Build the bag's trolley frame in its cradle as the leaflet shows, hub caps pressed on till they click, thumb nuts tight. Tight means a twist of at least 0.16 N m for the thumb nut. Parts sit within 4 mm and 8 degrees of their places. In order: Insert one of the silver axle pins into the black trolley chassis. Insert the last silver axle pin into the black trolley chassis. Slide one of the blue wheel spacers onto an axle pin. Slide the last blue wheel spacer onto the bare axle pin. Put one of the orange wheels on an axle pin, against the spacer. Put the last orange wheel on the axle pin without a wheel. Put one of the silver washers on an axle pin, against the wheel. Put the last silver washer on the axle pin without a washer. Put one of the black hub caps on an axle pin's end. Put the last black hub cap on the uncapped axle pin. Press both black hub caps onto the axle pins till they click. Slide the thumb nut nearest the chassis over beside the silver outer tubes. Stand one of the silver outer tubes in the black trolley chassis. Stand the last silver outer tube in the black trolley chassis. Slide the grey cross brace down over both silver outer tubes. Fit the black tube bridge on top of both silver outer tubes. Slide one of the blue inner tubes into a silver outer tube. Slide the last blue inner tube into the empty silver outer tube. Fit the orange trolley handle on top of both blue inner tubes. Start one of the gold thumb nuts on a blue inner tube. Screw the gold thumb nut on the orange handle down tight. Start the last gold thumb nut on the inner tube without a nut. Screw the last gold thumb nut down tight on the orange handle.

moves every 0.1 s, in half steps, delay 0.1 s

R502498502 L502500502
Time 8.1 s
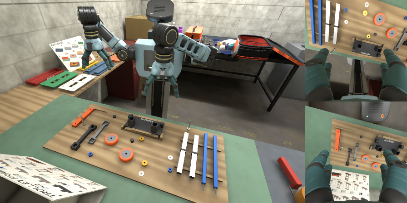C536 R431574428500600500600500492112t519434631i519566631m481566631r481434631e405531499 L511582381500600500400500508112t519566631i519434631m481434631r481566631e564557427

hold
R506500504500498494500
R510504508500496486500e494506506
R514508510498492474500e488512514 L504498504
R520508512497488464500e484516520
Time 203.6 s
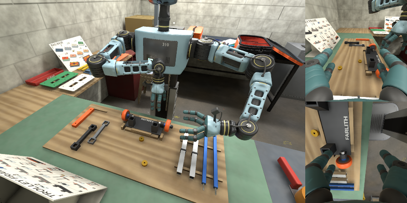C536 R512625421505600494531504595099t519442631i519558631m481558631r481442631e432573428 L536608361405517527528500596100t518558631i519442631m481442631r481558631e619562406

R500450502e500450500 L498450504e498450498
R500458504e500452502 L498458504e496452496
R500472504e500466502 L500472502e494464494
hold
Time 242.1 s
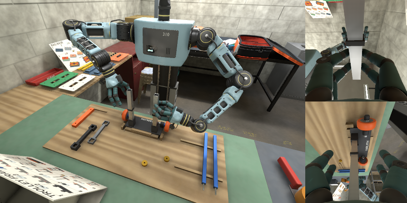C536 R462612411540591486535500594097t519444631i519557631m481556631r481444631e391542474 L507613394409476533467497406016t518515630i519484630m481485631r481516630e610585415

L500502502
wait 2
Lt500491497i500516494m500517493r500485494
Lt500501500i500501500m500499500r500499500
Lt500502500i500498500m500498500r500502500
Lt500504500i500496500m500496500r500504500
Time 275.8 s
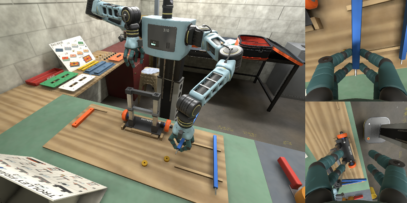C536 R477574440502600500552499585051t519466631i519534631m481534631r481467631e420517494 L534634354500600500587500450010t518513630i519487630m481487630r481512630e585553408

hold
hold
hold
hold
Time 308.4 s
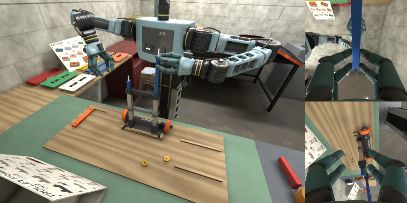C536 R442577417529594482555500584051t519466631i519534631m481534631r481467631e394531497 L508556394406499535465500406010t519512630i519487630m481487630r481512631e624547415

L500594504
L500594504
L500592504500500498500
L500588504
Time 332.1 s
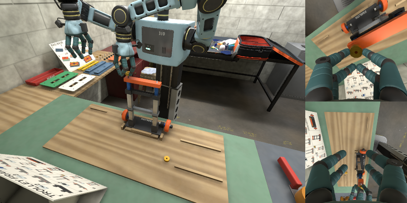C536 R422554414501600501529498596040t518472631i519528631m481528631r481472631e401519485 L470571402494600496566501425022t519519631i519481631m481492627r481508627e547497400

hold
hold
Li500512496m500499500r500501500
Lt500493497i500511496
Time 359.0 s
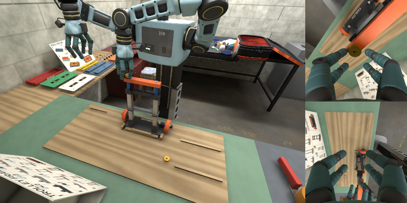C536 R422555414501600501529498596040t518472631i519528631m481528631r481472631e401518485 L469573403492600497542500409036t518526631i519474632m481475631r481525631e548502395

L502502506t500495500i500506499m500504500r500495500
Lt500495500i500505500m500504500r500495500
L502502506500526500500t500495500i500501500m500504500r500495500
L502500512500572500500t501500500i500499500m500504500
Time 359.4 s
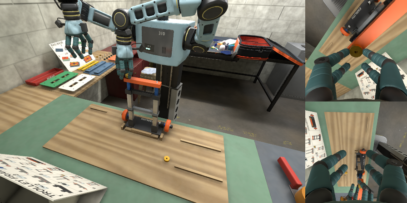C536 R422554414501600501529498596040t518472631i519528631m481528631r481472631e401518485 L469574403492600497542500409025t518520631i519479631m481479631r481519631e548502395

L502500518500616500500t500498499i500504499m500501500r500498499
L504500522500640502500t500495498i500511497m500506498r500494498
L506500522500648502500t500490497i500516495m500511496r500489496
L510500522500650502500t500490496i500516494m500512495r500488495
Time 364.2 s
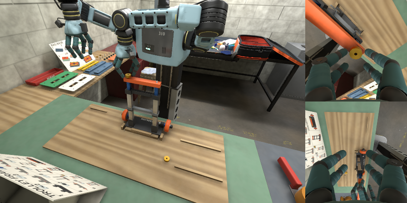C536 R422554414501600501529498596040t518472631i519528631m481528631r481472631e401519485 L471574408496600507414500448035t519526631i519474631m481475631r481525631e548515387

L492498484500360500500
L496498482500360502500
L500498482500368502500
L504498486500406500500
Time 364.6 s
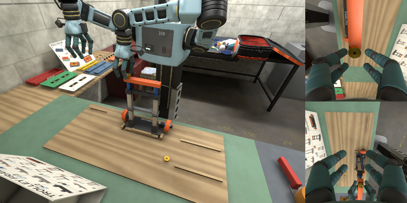C536 R422554414501600501529498596040t518472631i519528631m481528631r481472631e401519485 L469573406492600502480500402035t519526631i519474631m481475631r481525631e548508391

L504498494500450500500
hold
hold
hold
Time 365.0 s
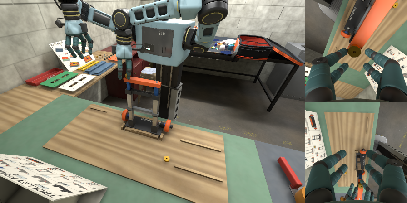C536 R422554414501600501529498596040t518472631i519528631m481528631r481472631e401519485 L469573404492600499521500402035t519526631i519474631m481475631r481525631e548505393

hold
L502502504500498500500
L502502506500496500500
hold
L502500504
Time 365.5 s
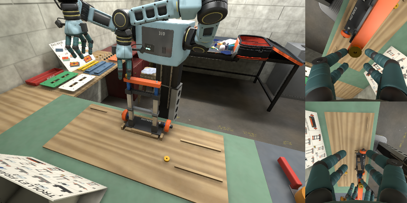C536 R422554414501600501529498596040t518472631i519528631m481528631r481472631e401519485 L469574404492600498523500403035t519526631i519474631m481475631r481525631e548505393

hold
hold
L502500502t500489500i500512500m500512500r500489500
L502500504500498500500
Lt500495500i500505500m500505500r500495500
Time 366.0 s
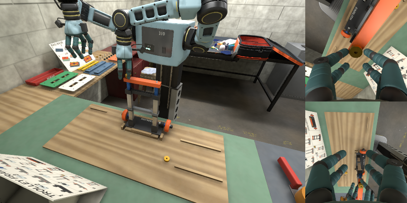C536 R422554414501600501529498596040t518472631i519528631m481528631r481472631e401519485 L469574404492600498523500403025t519520631i519479631m481480631r481521631e548505393

Lt500493497i500515494m500512495r500488495
Lt500480490i500533482m500528484r500472484
Lt500469482i500545467m500539470r500460470
Lm500530476r500470476
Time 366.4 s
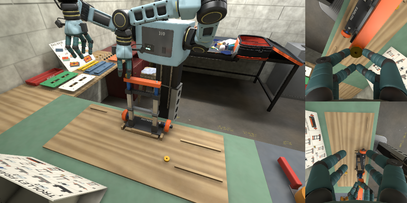C536 R422555414501600501529498596040t518472631i519528631m481528631r481472631e401519485 L469574405492600498524500403021t519518630i519482631m481495626r481505626e548505393

Lt500468482i500546465m500530476r500470476
L502498502500510500500i500546466m500530477r500470477
L502498504500524500500
L502498506498538500500
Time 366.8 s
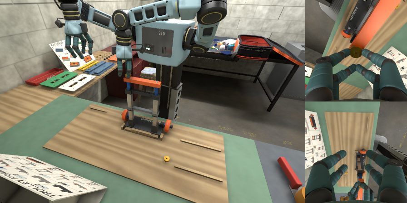C536 R422554414501600501529498596040t518472631i519528631m481528631r481472631e401519485 L469574405492600499521501402020t519517630i519482631m481495626r481505625e548505393

L502498508498546500500
L502498510500550500500
L504498510500550500500
L504498510500550500500
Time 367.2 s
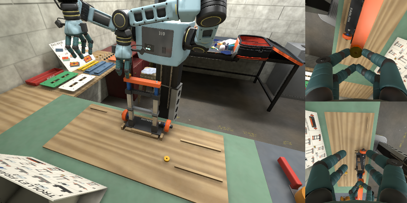C536 R422554414501600501529498596040t518472631i519528631m481528631r481472631e401519485 L469574406492600501495500400020t519517630i519482631m481495626r481505626e548507391

L504498510500550502500
L504498510500550500500
L506498510500548500500
L506498508498548500500
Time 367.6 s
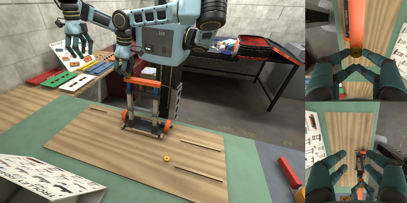C536 R422554414501600501529498596040t518472631i519528631m481528631r481472631e401519485 L469574407492600503466501406020t519517630i519482631m481495626r481505626e548510390

L506498508500548500500
L506498508500550500500e498508496
L508498508500550500500
L508498508500550502500
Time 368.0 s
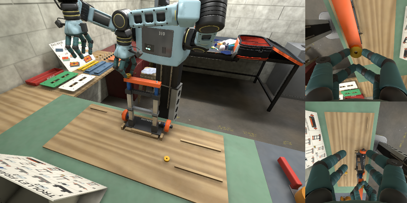C536 R422554414501600501529498596040t518472631i519528631m481528631r481472631e401519485 L470574408494600506440501420020t519517630i519482631m481495626r481505626e548512389

L508498508500548502500
L508498508500548500500
L510498506498550500500
L510498506498550500500
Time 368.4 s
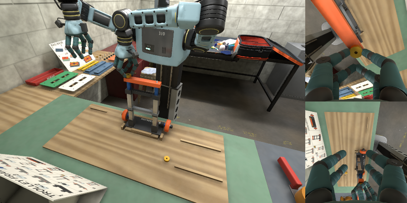C536 R422554414501600501529498596040t518472631i519528631m481528631r481472631e401519485 L471574409495600507420500440020t519517630i519482631m481495626r481505626e548514388

L510498506500550500500
L510498506500548500500
L510498504500548500500
L510498504500550502500
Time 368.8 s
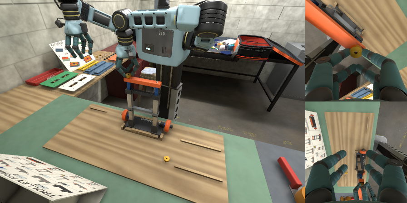C536 R422554414501600501529498596040t518472631i519528631m481528631r481472631e401519485 L472574410497600508406500466020t519517630i519482631m481495626r481505626e547516387

L510498504500550502500
L510498502500550500500
L510498502498548500500
L510498502500550500500
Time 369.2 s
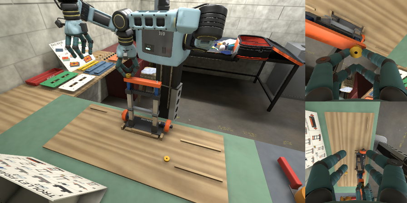C536 R422554414501600501529498596040t518472631i519528631m481528631r481472631e401519485 L473574410500600509400500495020t519517630i519482631m481495626r481505626e547518386

L510498502500550500500
L510498500500550500500
L510498500500548502500t500469483i500547465m500530476e500504498
L510498500500548502500
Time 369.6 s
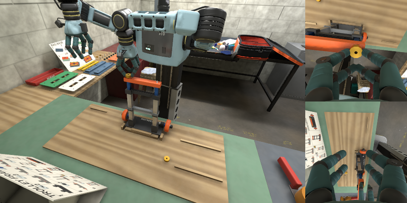C536 R422554414501600501529498596040t518472631i519528631m481528631r481472631e401519485 L474574410503600509403500524020t519517630i519482631m481495626r481505626e547520385

L510498500500548502500
L510498498500550500500
L510500498500550500500
L510498498500550500500
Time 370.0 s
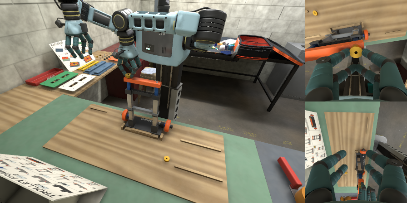C536 R422554414501600501529498596040t518472631i519528631m481528631r481472631e401518485 L476574410505600508414500551020t519518630i519482631m481495626r481505626e547521385

L508498498500550502500
L508498496500548502500
L508500496500548502500
L508498496500548500500
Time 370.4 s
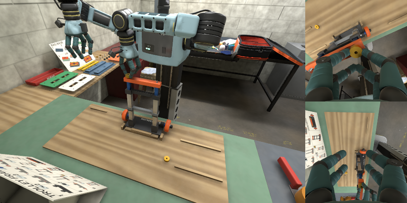C536 R422555414501600501529498596040t518472631i519528631m481528631r481472631e401518485 L477574409506600506432500574020t519518630i519482631m481495626r481505626e547522384

L508498496500550500500
L506498496500550500500
L506500494500550502500
L506498494500550500500
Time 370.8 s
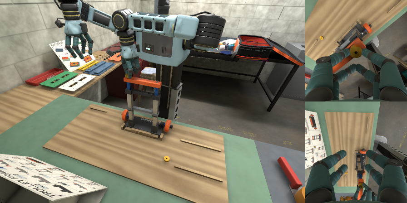C536 R422555414501600501529498596040t518472631i519528631m481528631r481472631e401518485 L478574408508600504460500592020t519518630i519482631m481495626r481505626e546524383

L506498494500550500500
L504498494500550500500e500500500
L504498494500548502500
L504498494500548502500
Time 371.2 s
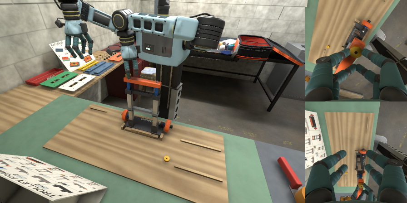C536 R422555414501600501529498596040t518472631i519528631m481528631r481472631e401518485 L478574406509600501485500599020t519518630i519482631m481495626r481505626e546525383

L504498494500548500500
L504498494500550500500
L502498494500550500500
L502500494500550500500
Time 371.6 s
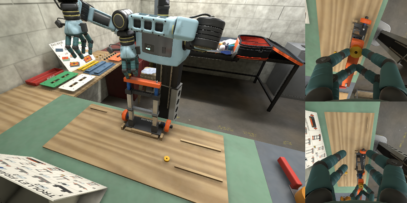C536 R422555414501600501529498596040t518472631i519528631m481528631r481472631e401518485 L478574405509600499513500599020t519518630i519482631m481495626r481505626e546525383

L502500494500550500500
L500498494500550500500
L500498496500550500500
L500498496500544500500
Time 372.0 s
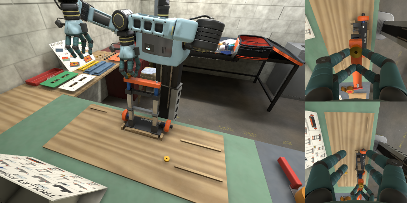C536 R422554414501600501529498596040t518472631i519528631m481528631r481472631e401518485 L478574404508600496541500591020t520518630i519482631m481495626r481505626e546527383

L500498498500534502500i501547464
L500498500502524500500
L502498500502520500500
L502498500500518500500
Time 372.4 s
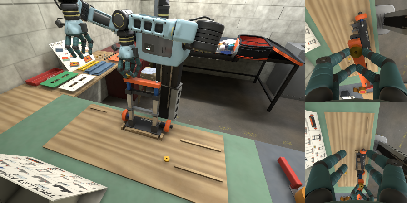C536 R422554414501600501529498596040t518472631i519528631m481528631r481472631e401518485 L477574403507600495558500582020t520518630i519482631m481495626r481505626e546527383

L504498502500494500500i501547464
Li501547464
L504498504500490500500i501547464
Li502547464
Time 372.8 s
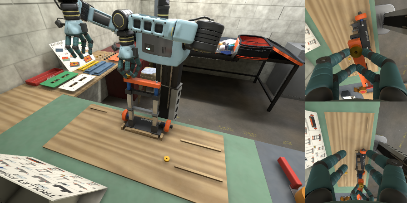C536 R422554414501600501529498596040t518472631i519528631m481528631r481472631e401518485 L477574403507600495557500582020t520518630i519482631m481495626r481505626e546528383

Li502547464
Lt499484494i501528487m500517490r500483490
Lt501500500i500499500m500499500r500499500
Lt500502500i500498500m500498500r500502500
Lt500504500i500496500m500496500r500504500
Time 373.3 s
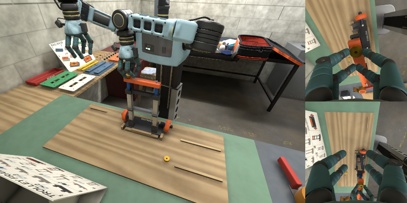C536 R422554414501600501529498596040t518472631i519528631m481528631r481472631e401518485 L477574403507600495557500582023t520519630i519480631m481494627r481506627e546527383

Lt499507500i500495500m500489502r500511502
L502500500t499508500i500494499m500486503r500514503
Lt499503501i500497500m500487504r500513504
Lm500490503r500510503
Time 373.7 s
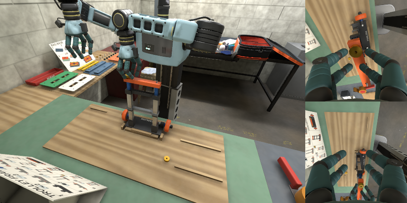C536 R422554414501600501529498596040t518472631i519528631m481528631r481472631e401518485 L477574403507600495557500582036t519527630i519474631m481483629r481517629e546527383

hold
Lr500504501
Lm500498500
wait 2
L510482496500498502500t500508500i500492500m500491500r500509500
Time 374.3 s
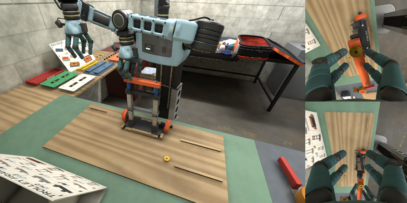C536 R422554414501600501529498596040t518472631i519528631m481528631r481472631e401518485 L477574403507600495557500582036t519526631i519474631m481475631r481525631e546528383

L520468484500492502500
L543468457500478502500
L569480431498462502500
L587496411498444504500t500501500
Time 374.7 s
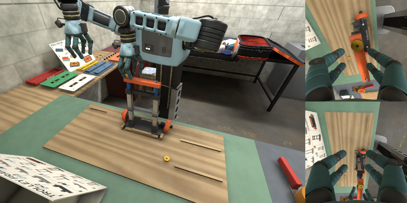C536 R422555414501600501529498596040t518472631i519528631m481528631r481472631e401518485 L480570400507600495553500585050t519533631i519467631m481467631r481533631e549526382

L595506405498432506500
L595516405500424506500
L591520409500420504500e594518503
L585530415500416504500e586516509
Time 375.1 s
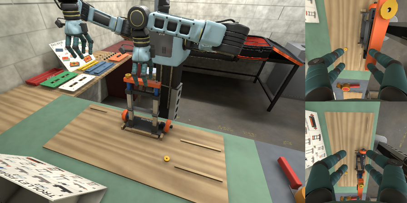C536 R423554414501600501529498596040t518472631i519528631m481528631r481472631e401518485 L494571384504600497520502598052t519534631i519466631m481466631r481534631e567529380

L579538419500414502500
L573552427500412502500
L565564433500412502500
L557578443500412502500
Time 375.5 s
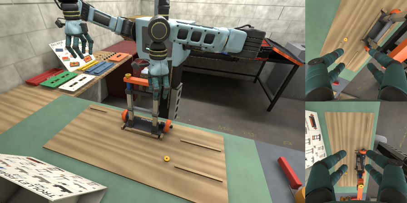C536 R423554414501600501529498596040t518472631i519528631m481528631r481472631e401519485 L508577370503600500470501595052t519534631i519466631m481466631r481534631e581533382

L547588453502412502500
L537596463502412502500
L530604472502412500500
L522610482502414500500
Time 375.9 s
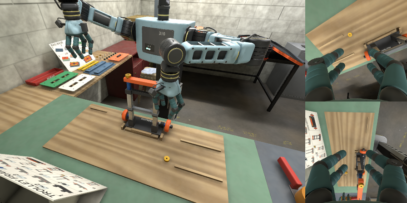C536 R423554414501600501529498596040t518472631i519528631m481528631r481472631e401519485 L516591361501600503426499567052t519534631i519466631m481466631r481534631e589539383

L514614490502414500500
L508618496502416500500e498530498
L504622498504416500500
L502628502504420500500
